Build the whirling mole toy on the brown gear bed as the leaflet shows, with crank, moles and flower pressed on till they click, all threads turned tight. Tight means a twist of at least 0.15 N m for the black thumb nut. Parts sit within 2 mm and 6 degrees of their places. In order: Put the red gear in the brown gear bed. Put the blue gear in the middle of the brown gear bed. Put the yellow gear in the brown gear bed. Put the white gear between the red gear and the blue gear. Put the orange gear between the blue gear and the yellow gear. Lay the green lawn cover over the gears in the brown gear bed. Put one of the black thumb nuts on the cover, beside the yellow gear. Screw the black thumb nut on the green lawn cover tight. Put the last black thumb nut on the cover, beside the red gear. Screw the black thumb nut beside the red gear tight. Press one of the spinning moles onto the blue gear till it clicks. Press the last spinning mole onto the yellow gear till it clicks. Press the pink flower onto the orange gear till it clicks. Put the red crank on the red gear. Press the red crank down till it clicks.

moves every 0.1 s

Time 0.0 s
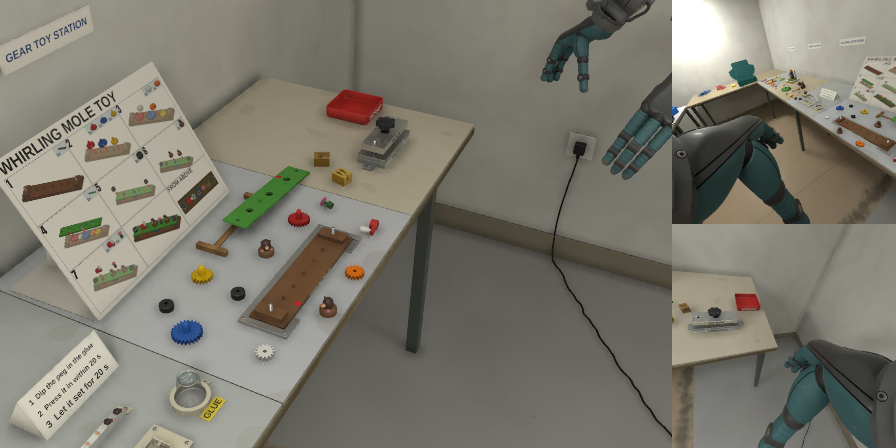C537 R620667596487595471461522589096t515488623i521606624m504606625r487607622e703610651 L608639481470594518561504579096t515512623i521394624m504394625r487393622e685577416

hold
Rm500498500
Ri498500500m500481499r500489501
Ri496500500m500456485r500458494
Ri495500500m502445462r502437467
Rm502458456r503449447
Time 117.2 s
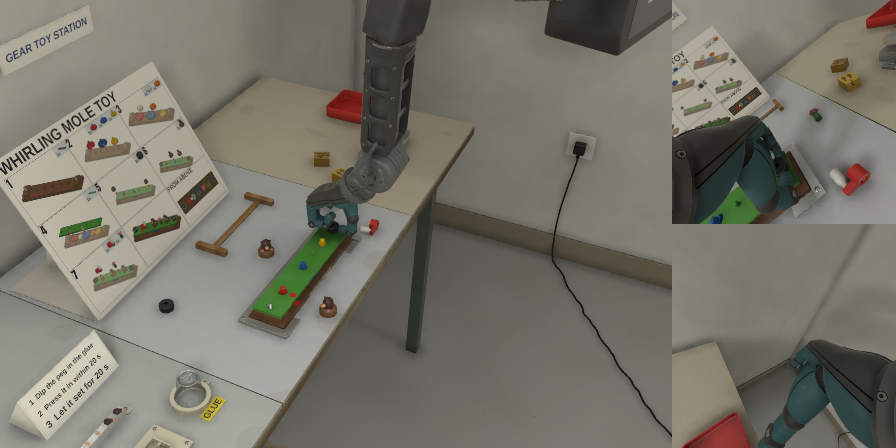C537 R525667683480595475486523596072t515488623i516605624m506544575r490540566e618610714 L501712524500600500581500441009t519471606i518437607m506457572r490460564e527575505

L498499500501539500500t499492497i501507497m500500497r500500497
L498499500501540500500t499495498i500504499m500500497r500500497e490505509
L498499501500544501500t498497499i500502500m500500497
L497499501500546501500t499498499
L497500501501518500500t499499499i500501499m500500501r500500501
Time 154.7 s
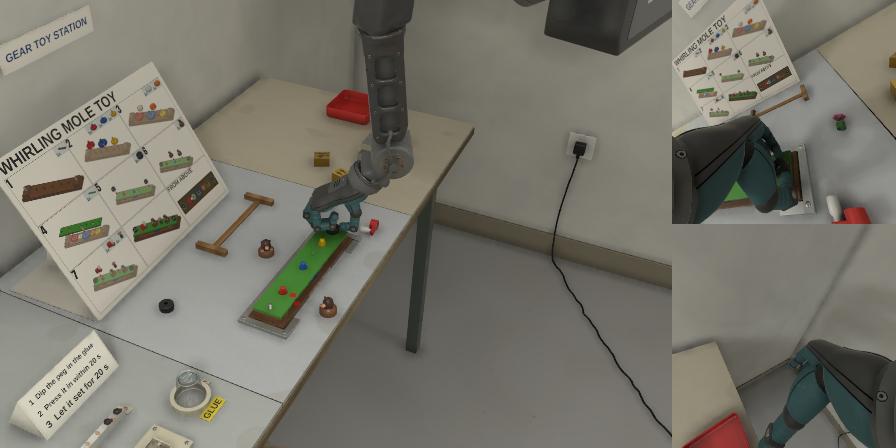C537 R524667683480595475486522596072t515488623i516605624m506544575r490540566e618610714 L501712525501600500599499483010t518471606i518435607m506457573r490460565e521575513

L499500499501540501500t502480491i504518490m500500497r500500497
L498499498500545501500t501484493i503513493r500500497e498501502
L498500499500546501500t500489496i500509496m500500497r500500497e494504507
L497500501500548501500t500492496i495506496m500500497r500500497
L497500500501550501500t500495498i497503498m500500497e490508512
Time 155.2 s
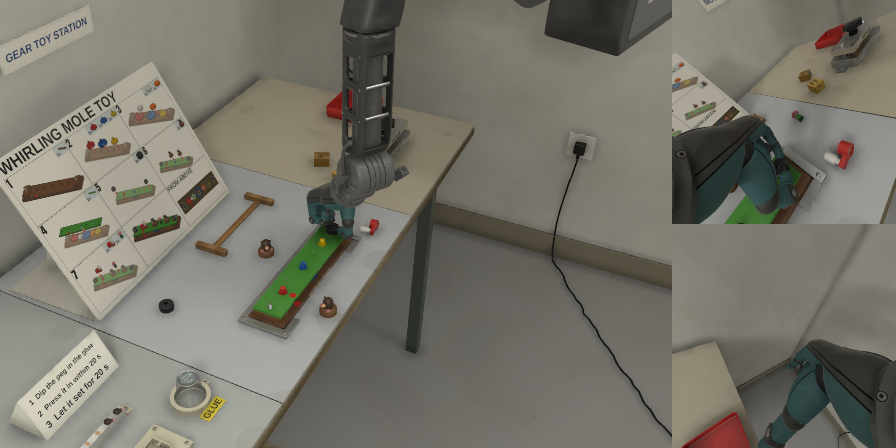C537 R525667683480595475486522596072t515488623i516605624m506544575r490540566e618610714 L501711525501600500554500416009t519470606i518436607m506457568r490460560e519576515

L496500500501551501500t499496499i499502499m500500497r500499497
L496500501500542501500t498498499i500501499r500500498
L496500501500506500500t499500500i500501500m500500501r500500501e498501503
L496500501500470499500t499501500i500499500e507494491
L497500501500453499500t499504501i500497500e512491484
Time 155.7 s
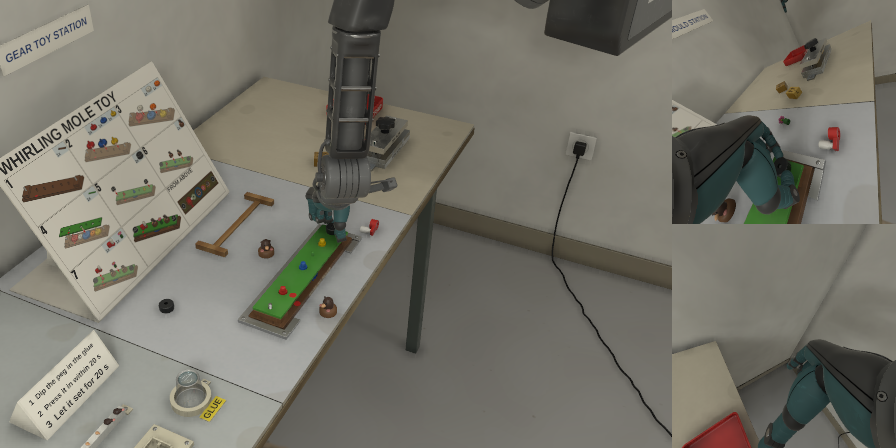C537 R524667683480595475486523596072t515488623i516605624m506544575r490540566e618610714 L500711524501600500542500409011t520472607i518435607m506457567r490459560e517578517

L499500500500450500500t499504501i500496500
L500500500499452500500t500503500
L501500501499455499500t500499499i500501500
L501500500500456499500i500501500
L500500499500456499500m500500502r500500502
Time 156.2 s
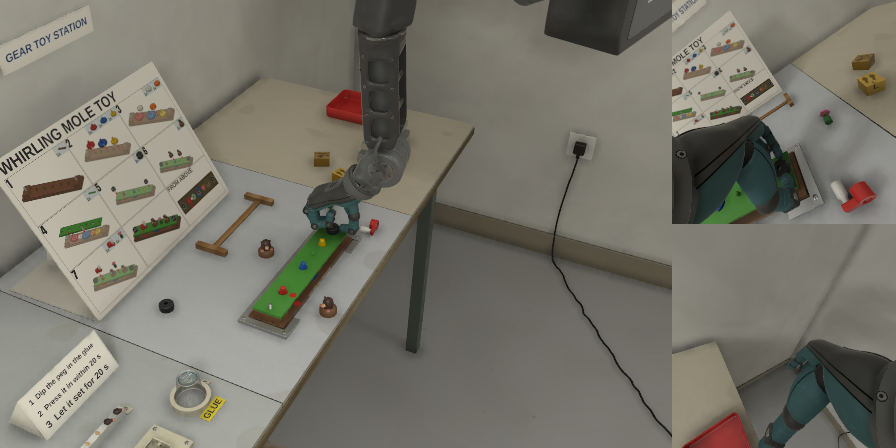C537 R524667683480595475486523596072t515488623i516605624m506544575r490540566e618610714 L500711524500600501596500471014t519474606i518433607m506457568r490459560e522575511

L501500499499467499500t499499499m500500507r500500506e492501512
L500500500499499500500t499492498i501507498m500500505r500500504
L499500500500529501500t500484494i502515494m500499500r500499500e497500505
L499500498500543501500t502477489i504521488m500500497r500500497
L499500497500546501500t501481491i503515491m500500497r500500497e496503504
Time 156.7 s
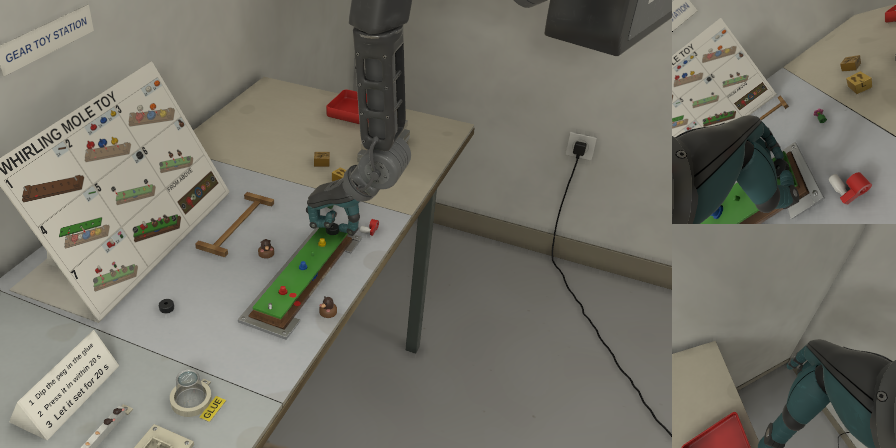C537 R525667683480595475486522596072t515488623i516605624m506544575r490540566e618610714 L501711525500600500585500448009t520471606i518436607m506457570r490459562e520575514

L498500498500547501500t499486494i502512494m500500497r500500497
L497501499501549501500t497491496i501508496m500500497r500500497e491508510
L497501500501550501500t497496498i501504498m500500497
L497500500500551501500t496498499i500502499m500500497r500499497e487511518
Lt498499500i500501500m500500499r500500499
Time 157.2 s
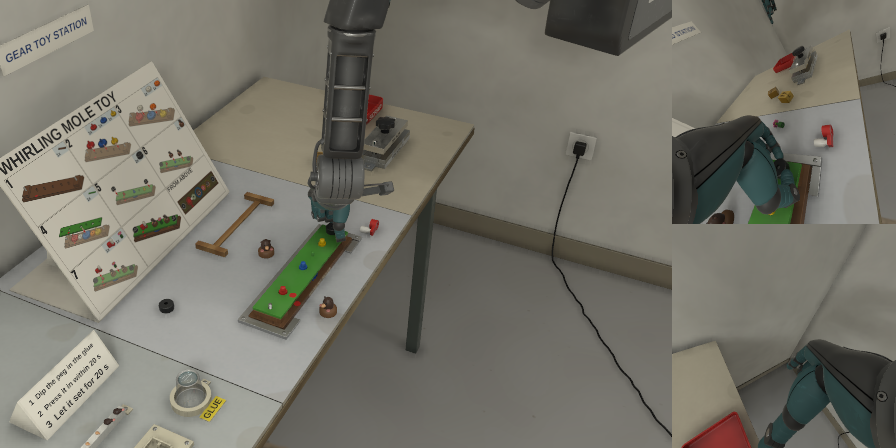C537 R525667683480595475486522596072t515488623i516605624m506544575r490540566e618610714 L501711525500600500516500401009t520470606i518436607m506457566r490459558e516578520

L496500500500490500500t501500500i500501500m500500502r500500501
L496500500500460499500t500502500i500498500
L498501500500451499500t500504501i500496500e512490484
L499500500499451499500
L500500500499454499500t500502500e512494485
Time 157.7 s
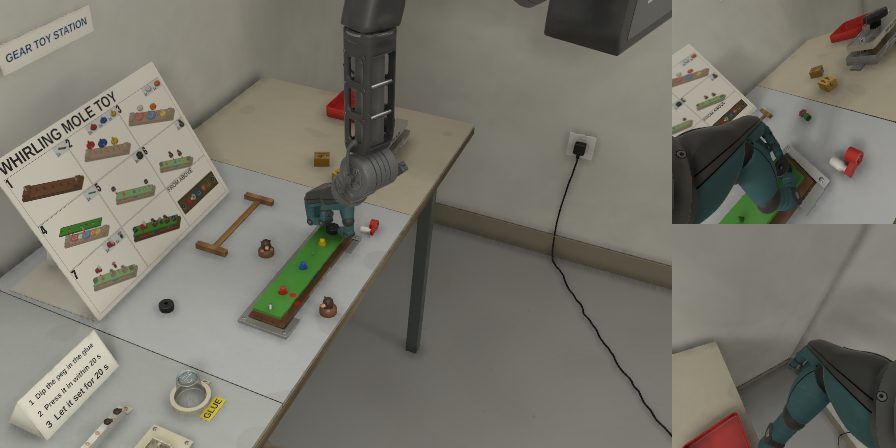C537 R524667683480595475486522596072t515488623i516605624m506544575r490540566e618610714 L500711525501600500576500435015t521474607i518432607m506457568r490459560e519576515

L501500500500456499500t500499499i500501500
L501500500500456499500
L500500499499456499500t497497500m500500506r500501507e496501506
L500501499499481500500t497496499i500503499r500501506e493501510
L500500499499516501500t497499500i500501500
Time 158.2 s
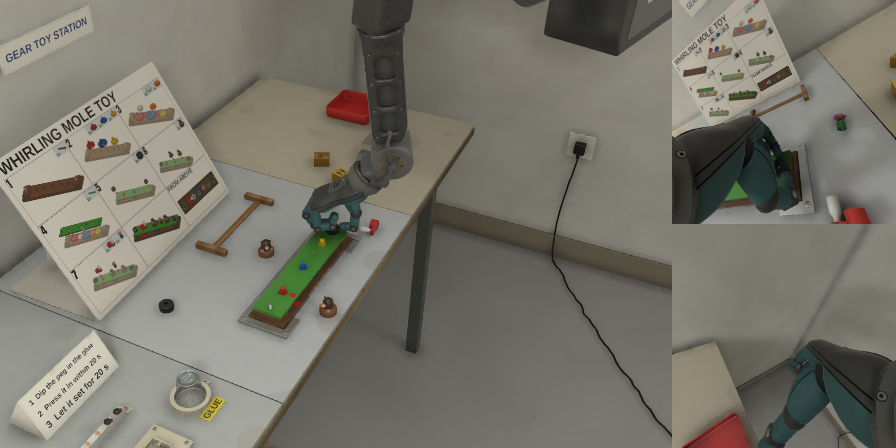C537 R524667683480595475486522596072t515488623i516605624m506544575r490540566e618610714 L500712525501600501599499484011t518472606i518435607m506457573r490460565e520575514

L499499499500538501500t499495498i501505498m500500501
L499500498500545501500t500488495i502511495m500500497r500500498e497502503
L498500498501546501500t501483492i503515492r500500497
L498500499501548501500t500488495i502510496m500500497e492506509
L497500500500549501500t499493497i501506498m500500497r500500497
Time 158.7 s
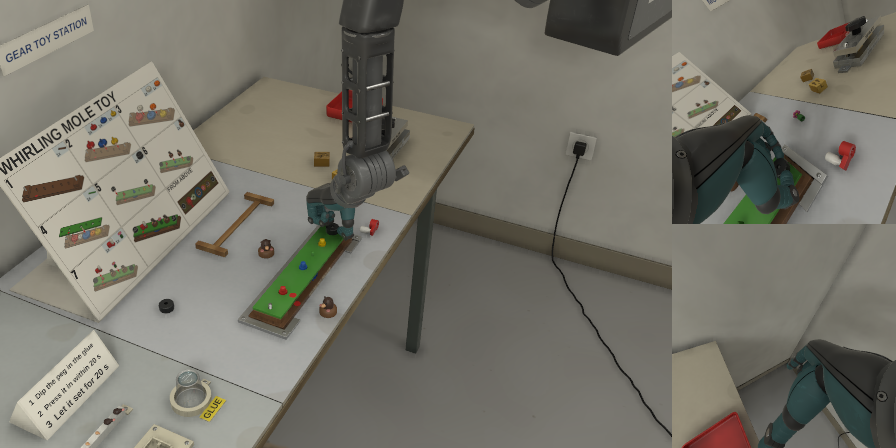C537 R525667683480595475486523596072t515488623i516605624m506544575r490540566e618610714 L501711525500600501556500417010t519471606i519436607m506457571r490460563e519576515

L497500501500551501500t498495498i500504498m500500497r500500497e488510516
L497500501501548501500t498497499i499502499m500500497
L497500501501532500500t498498499i500501499m500500497r500499497
Lt498499499i499500500m500500497
Lt497500499m500499498r500499499
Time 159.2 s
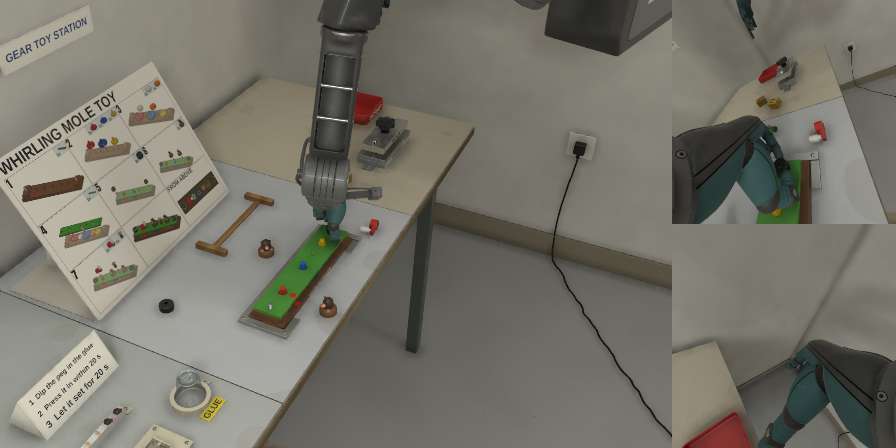C537 R525667683480595475486523596072t515488623i516605624m506544575r490540566e618610714 L501711525501600501504501400010t520471606i518435607m507457566r490459558e515580521

Li500499500m500499501r500499501
L497500502500497500500t498500500r500500501
L497500501499479500500t500499500m500501500e504496494
L498500501499460500500t501500500m500501499r500500499
L500500501500451499500t500503500i499497500r500500499e513490482
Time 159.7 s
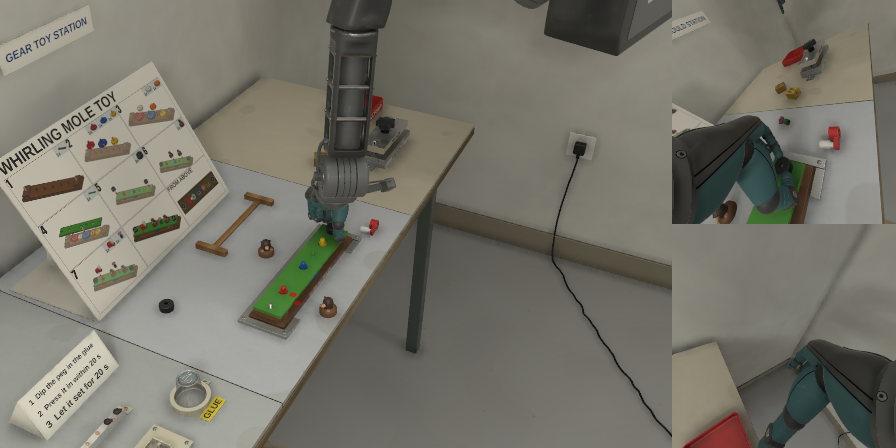C537 R524667683480595475486523596072t515488623i516605624m506544575r490540566e618610714 L500711525501600500540500408012t519472606i518435607m507457566r490459559e517578518

L501500500500450499500t500503500
L500501500500452499500
L500500500499454499500
L500500499499456499500t498497499i500501500m500500508r500501507
L500500500499456499500t499494498i501505499m500500506r500501506
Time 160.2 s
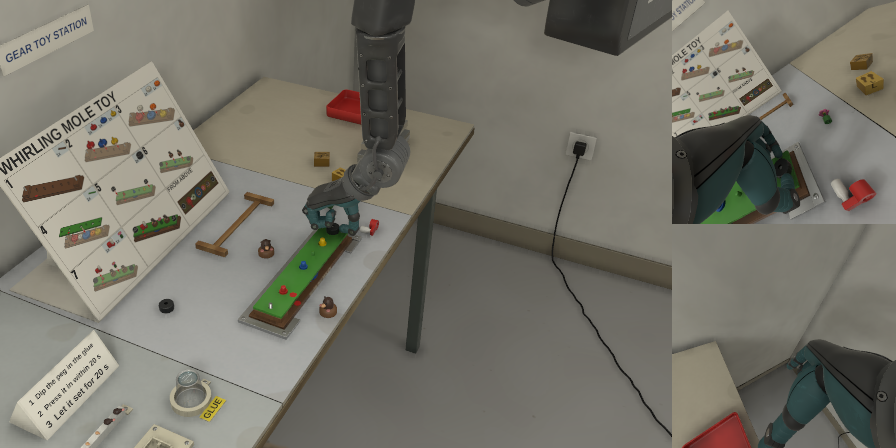C537 R524667683480595475486523596072t515488623i516605624m506544575r490540566e618610714 L500711524501600501595499469014t518474606i517432607m507457570r490460562e522575512

L501500499499466500500t500489496i502510497m500499503r500500502e495501507
L500500499500498500500t501481492i503516492m500500497r500499498
L499500499500529501500t502481492i503515492r500500497
L498500499500543501500t501485494i502513494m500500497r500500497e499501501
L498500500500545501500t501485494m500500497e495503506
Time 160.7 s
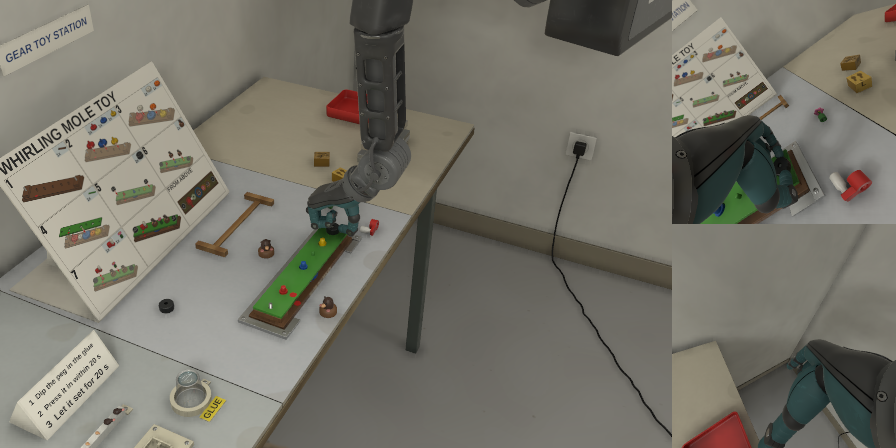C537 R525667683480595475486523596072t515488623i516605624m506544575r490540566e618610714 L501711524501600500585499448009t519470606i518435607m507457568r490459560e521575513

L498501501501547501500m500500497r500499497e493506508
L497501501501549501500t500488495i502512495m500500497r500499497
L497501501501551501500t499492497i501508497m500500497e489510513
L497500502501552501500t499494498i501506497m500499498r500499498
L498501501500530500500t499497499i500503499m500499500r500499500
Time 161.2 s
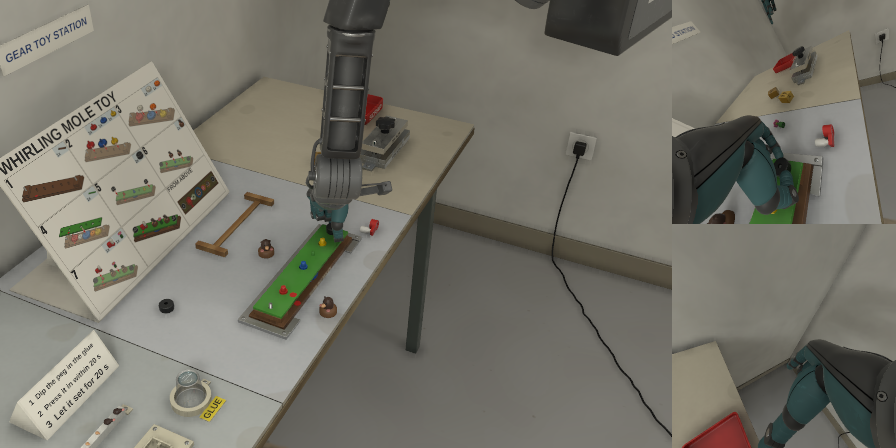C537 R524667683480595475486522596072t515488623i516605624m506544575r490540566e618610714 L501711525501600501515500401010t519471606i518436607m507456563r490458556e516578519

L498501501500490500500t500499500i500499500m500500502r500500501e503498496
L498500500500460500500t500502500i500497500
L499500500500450499500t500503500i500496500m500501501r500501501e513491483
L500501501500451499500
L501501501499454499500
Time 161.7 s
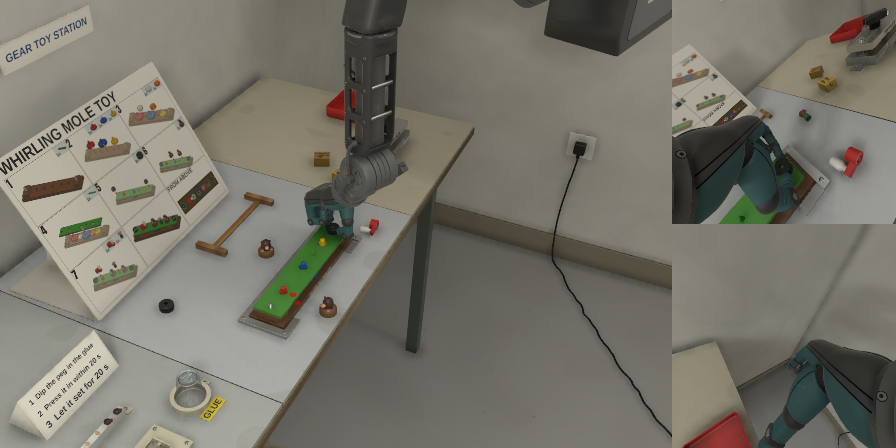C537 R524667683480595475486523596072t515488623i516605624m506544575r490540566e618610714 L500711525501600501576500434015t518474606i518432607m507457565r490458558e520576514

L501500500499456499500t500499499i500501500e510496487
L500500500500456499500
L500500500500456499500t499500500m500500502r500501502e497501504
L501500499499479500500t499497500i500502500m500500509r500501508e492500512
L500500500499514501500t500489497i501509496m500500506r500501506
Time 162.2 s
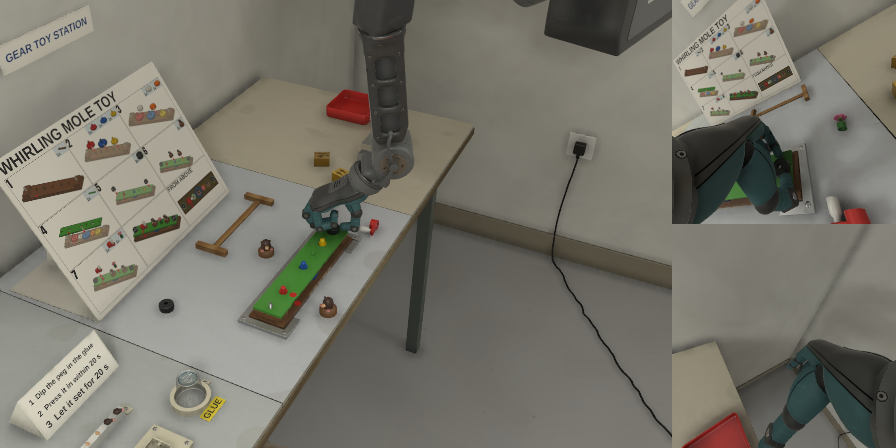C537 R524667683480595475486522596072t515488623i516605624m506544575r490540566e618610714 L500711525501600501599500485012t518472606i518434607m507457571r490460563e521575513

L499500499500537501500t501480492i503517491m500499501r500500501
L499500498500544501500t502478490i504518490m500500497r500500497e497502503
L498500499500546501500t501483492i503514493m500500497
L498500500500548501500t500487494i502512495m500500497r500500497e492505509
L497500501501549501500t499489495i502510496m500500497
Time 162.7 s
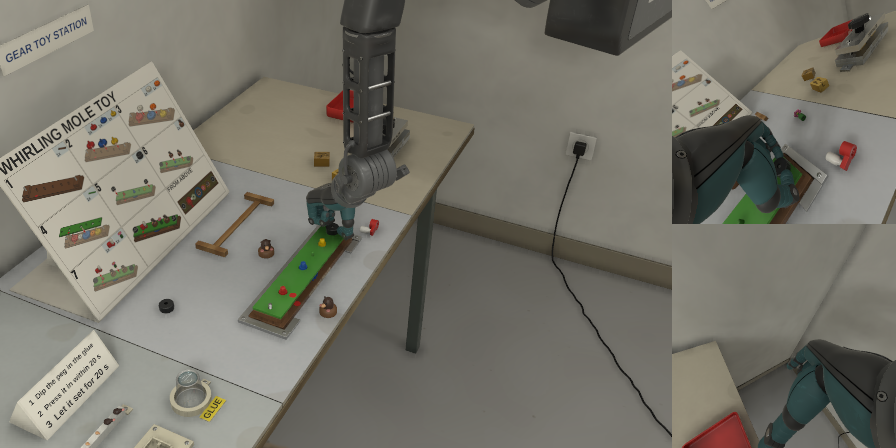C537 R525667683480595475486523596072t515488623i516605624m506544575r490540566e618610714 L501711524500600500557500418009t520470606i518435607m507457568r490460560e519576515

L497500502501551500500t498492497i501507497m500500497r500499497e488510515
L498500502501547500500t498494498i501505498
L498500501500515500500t498498499i500502499m500500501r500500501
L497500501500476500500t499501500i500499500e506495492
L497500500500454500500t499503501i499496500
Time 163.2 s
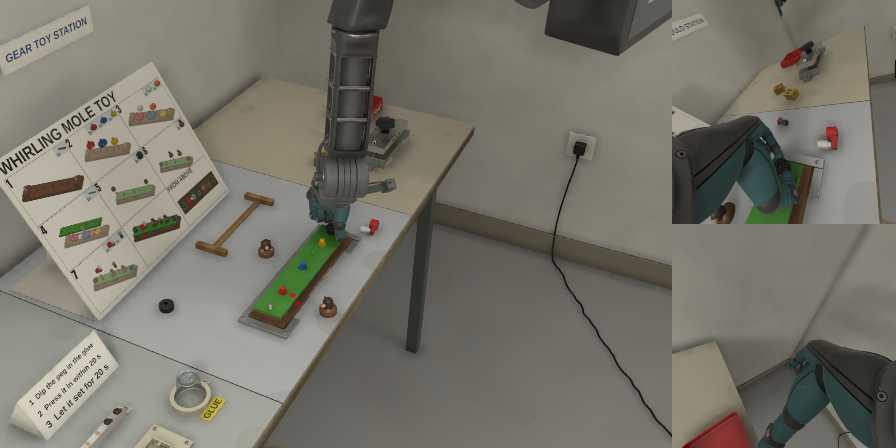C537 R525667683480595475486523596072t515488623i516605624m506544575r490540566e618610714 L500711525500600501538500408011t520472607i518435607m507457567r490459560e517578518

L498500500500450499500t500503501e512492485
L500500500500452499500
L501500500499455499500t500501499i500499500e512495485
L501500500499456499500t500499498i500501500
L500500500500456499500t500498498
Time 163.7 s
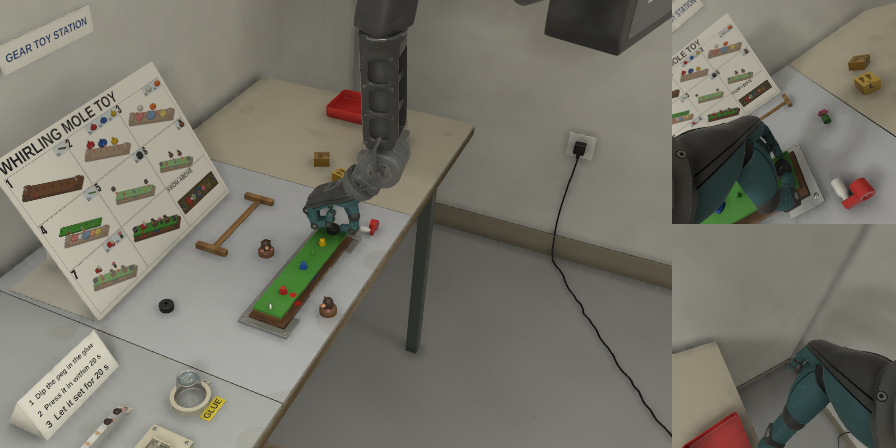C537 R524667683480595475486523596072t515488623i516605624m506544575r490540566e618610714 L500711524501600501595500468014t520474606i517433607m507457567r490459560e523575510

L501501499499462499500t497498500m500500507r500501506e492501511
L501501499499493500500t498493498i501505498m500500506r500500505
L499500500500525501500t499486495i502512494m500499502r500500502
L498499499500542501500t501480491i503517491m500500497r500500497e500500500
L498500498500545501500t501483492i503514493r500500497e495502506
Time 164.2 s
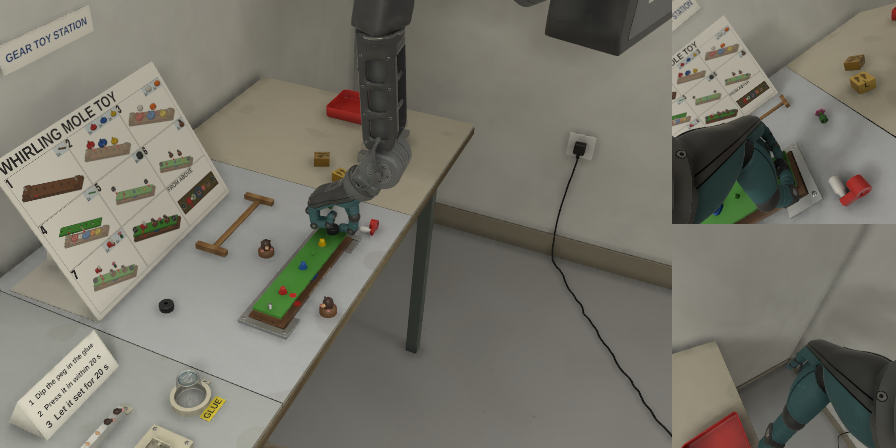C537 R525667683480595475486523596072t515488623i516605624m506544575r490540566e618610714 L501711525500600500587500451009t521470606i518436606m507457570r490460562e521575513

L498500498500546501500t499484493i502513494m500500497r500500497
L497500499501548501500t497488494i502511495m500500497r500500497e492507509
L497500499501550501500t494492496i501508497m500500497
L496500499500552501500t494496498i501504499m500500497r500499497e487510517
L495499498500537500500t496498499i500502499m500500499r500500499e490508514
